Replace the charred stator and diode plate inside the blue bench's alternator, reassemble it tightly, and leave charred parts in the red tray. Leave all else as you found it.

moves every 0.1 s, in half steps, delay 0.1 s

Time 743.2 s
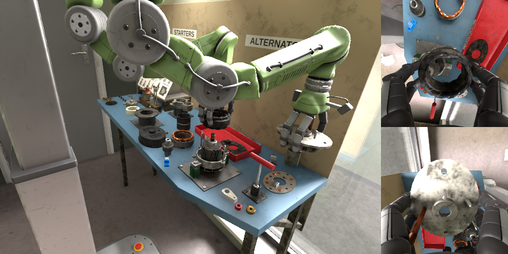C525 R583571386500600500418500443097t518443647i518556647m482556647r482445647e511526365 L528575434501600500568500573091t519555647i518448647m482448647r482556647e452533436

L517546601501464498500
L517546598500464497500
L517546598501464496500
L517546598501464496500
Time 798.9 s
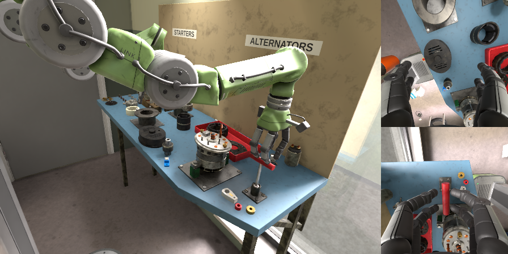C525 R560584384500600500418500443024t519480646i518520647m482520646r482480647e490523352 L468575477500600500597500526126t518573647i518426647m482426647r482574647e410532430

R497526497
R498514499
hold
hold
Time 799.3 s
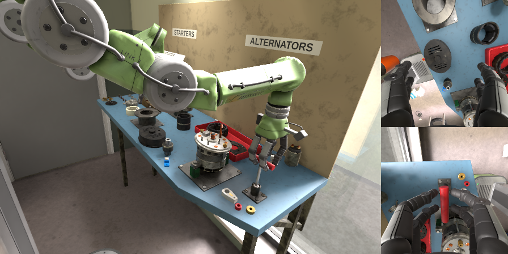C525 R560589383500600500418500443024t519480646i518520647m482520646r482480647e489524352 L468575477500600500597500526126t518573647i518426647m482426647r482574647e410532430

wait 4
R497498497
hold
hold
hold
R498500499500498500500t500505500i500495500m500495500r500505500
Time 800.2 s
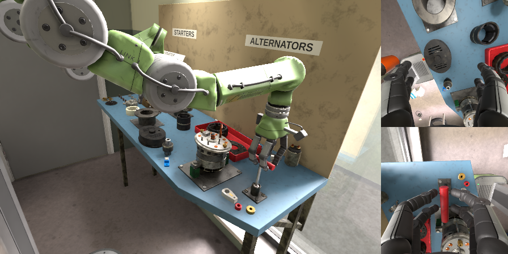C525 R560589383500600500418500443024t519480646i518520647m482520646r482480647e489524352 L468575477500600500597500526126t518573647i518426647m482426647r482574647e410532430

hold
Rt500505500i500495500r500505500
Rt500505500i500495500m500495500r500506500
Rt500501500i500498500m500499500r500502500
Rt500512495i500481492m500482492r500519492
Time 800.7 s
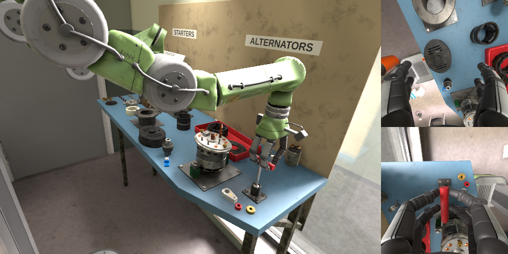C525 R560589383500600500419500442015t519485647i518516647m482516647r482485648e489524352 L468575477500600500597500526126t518573647i518426647m482426647r482574647e410532430

Rt500524487i500465479m500466480r500534479
Rt500532480i500456468m500456469r500544468
R497490500t500530481i500457470m500458471r500542470
R497476500
R498466499i500458471r500541472
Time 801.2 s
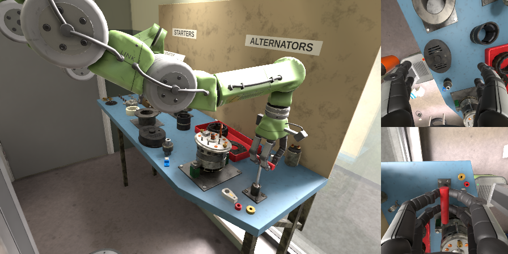C525 R560589383500600500419500442011t519487645i518514646m482514645r482487645e489524352 L468575477500600500597500526126t518573647i518426647m482426647r482574647e410532430

R498462499t500529483
R497458500
R496454502
R488448508500486500500
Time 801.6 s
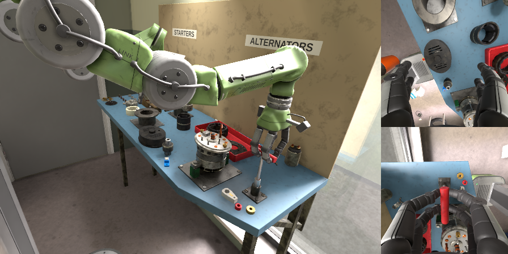C525 R560581383500600500419500442011t519488645i518514646m482514645r482487645e489523352 L468575477500600500597500526126t518573647i518426647m482426647r482574647e410532430

R476438519500466500500
R462428533500446500500
R451420543500432500500
R445418547499424502500
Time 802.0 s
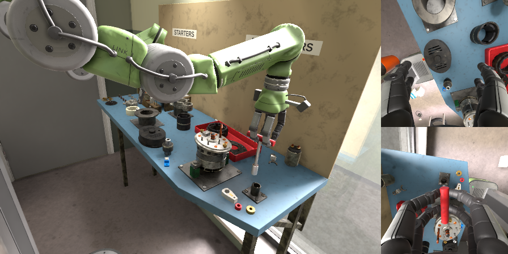C525 R556569387501600500433500426011t519488645i518514646m482514645r482487645e487519353 L468575477500600500597500526126t518573647i518426647m482426647r482574647e410532430

R442418551499418502500
R441432552499414502500
R438452555499410502500
R446478549499422502500
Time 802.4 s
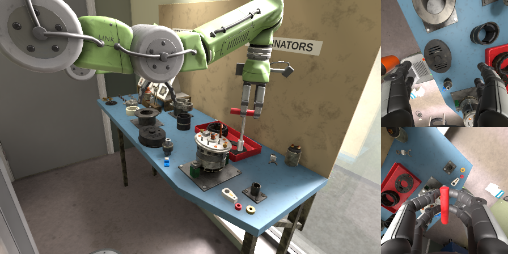C525 R544554398501600500484500401011t519488645i518514646m482514645r482487645e481511356 L468575477500600500597500526126t518573647i518426647m482426647r482574647e410532430

R463500532502446501500
R479508516502470501500
hold
hold
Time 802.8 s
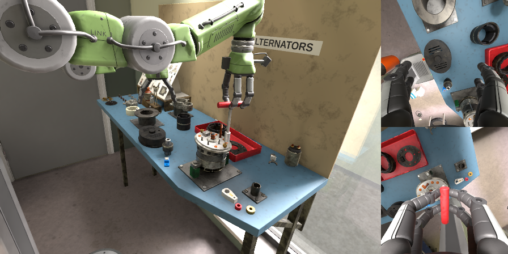C525 R536552405501600500526500403011t519488645i518514646m482514645r482487645e478509358 L468575477500600500597500526126t518573647i518426647m482426647r482574647e410532430

R500498497
hold
R498500499499500502500
R499508502497498500500
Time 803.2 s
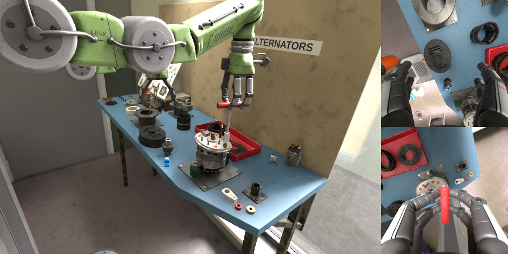C525 R536552405500600500527500404011t519488645i518514646m482514645r482487645e478509358 L468575477500600500597500526126t518573647i518426647m482426647r482574647e410532430

R499512502497496500500
R498514499
R498508499500500500500
hold
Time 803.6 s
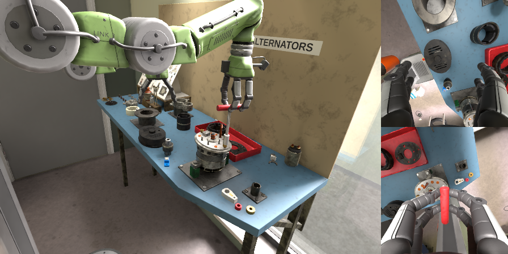C525 R536555406500600498528498404011t519488645i518514646m482514645r482487645e478509359 L468575477500600500597500526126t518573647i518426647m482426647r482574647e410532430

R498506496
hold
hold
R498506499500498500500
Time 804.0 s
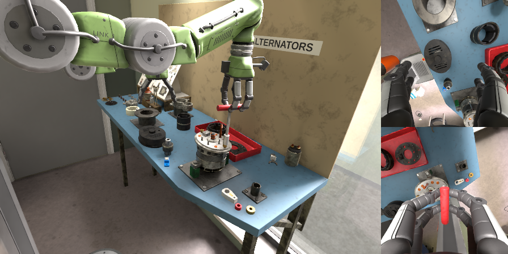C525 R536555406500600499528499404011t519488645i518514646m482514645r482487645e478509359 L468575477500600500597500526126t518573647i518426647m482426647r482574647e410532430

R500506500500492500500
R499506502500480500500
R496504502500472500500
R493504499500484500500
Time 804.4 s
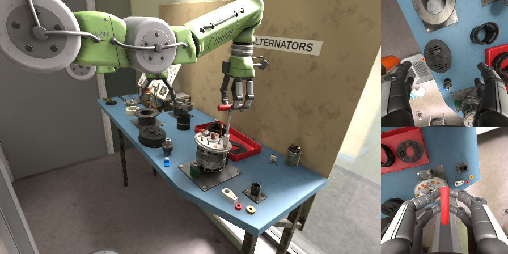C525 R537555407500600499537499407011t519487645i518514646m482513645r482487645e478509359 L468575477500600500597500526126t518573647i518426647m482426647r482574647e410532430

R494504498500504500500
R495506493500526500500
R496506492500542500500
R495506491500544500500
